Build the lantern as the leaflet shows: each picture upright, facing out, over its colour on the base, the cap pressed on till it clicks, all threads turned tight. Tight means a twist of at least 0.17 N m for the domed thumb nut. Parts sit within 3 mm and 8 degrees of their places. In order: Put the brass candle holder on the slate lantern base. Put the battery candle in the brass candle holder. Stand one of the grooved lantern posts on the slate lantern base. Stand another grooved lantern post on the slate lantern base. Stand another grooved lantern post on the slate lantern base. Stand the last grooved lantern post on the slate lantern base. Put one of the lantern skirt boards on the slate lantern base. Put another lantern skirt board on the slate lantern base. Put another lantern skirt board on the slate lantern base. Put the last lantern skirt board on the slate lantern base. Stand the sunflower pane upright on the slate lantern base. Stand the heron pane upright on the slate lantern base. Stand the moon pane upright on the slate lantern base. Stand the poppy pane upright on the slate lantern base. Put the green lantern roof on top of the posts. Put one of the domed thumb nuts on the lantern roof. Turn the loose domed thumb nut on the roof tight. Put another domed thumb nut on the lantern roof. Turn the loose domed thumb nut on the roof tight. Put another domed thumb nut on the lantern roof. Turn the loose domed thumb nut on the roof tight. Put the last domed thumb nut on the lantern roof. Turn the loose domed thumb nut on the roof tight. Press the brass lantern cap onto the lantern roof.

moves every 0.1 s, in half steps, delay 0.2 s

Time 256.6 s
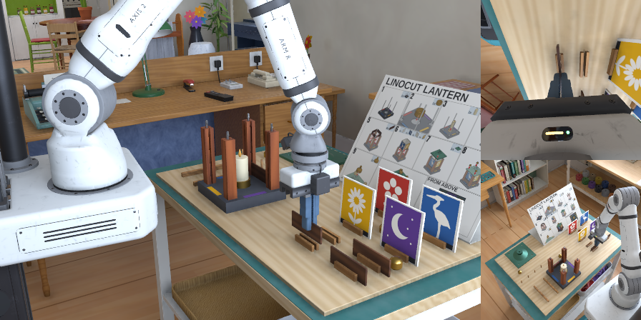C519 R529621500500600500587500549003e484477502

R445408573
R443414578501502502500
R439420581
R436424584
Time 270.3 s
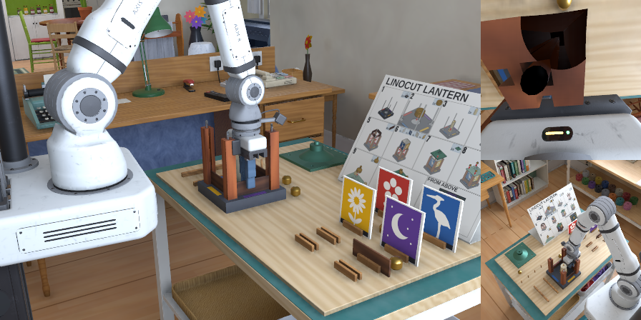C519 R500625554500600500547500412015e475478537

R500478500
R499454498
R498420499
R498396501
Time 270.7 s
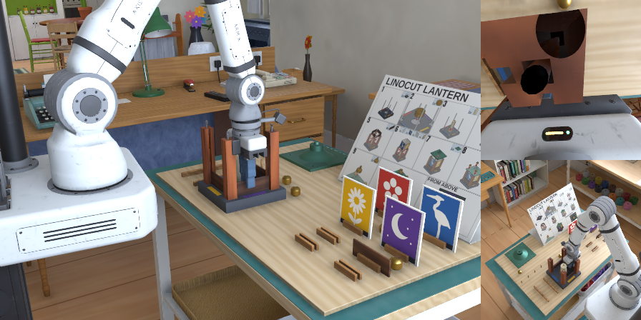C519 R500623554500600499547500412015e473477537

R501376502
R501372498500502500500
R512378482500510500500
R527398462498522501505
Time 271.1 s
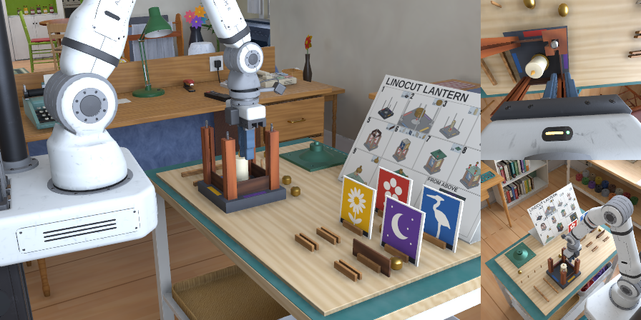C519 R500603554500600500547500412015e458466527

R550452434499540502500
R569508413501554502500
R578542400500560500500
R580546397500562500500
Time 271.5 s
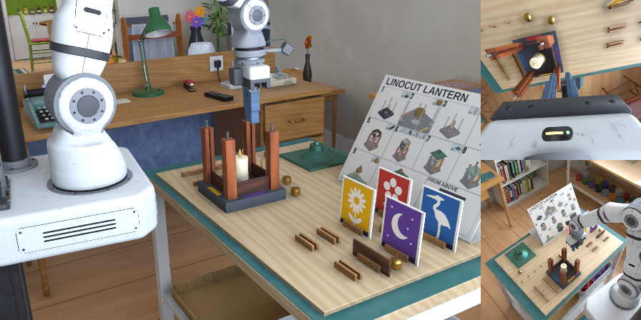C519 R505583547500600499533499406020e446460516

R575548396500562500500
R578550398499562498500
R578550398498562499500
R578548398498562499500
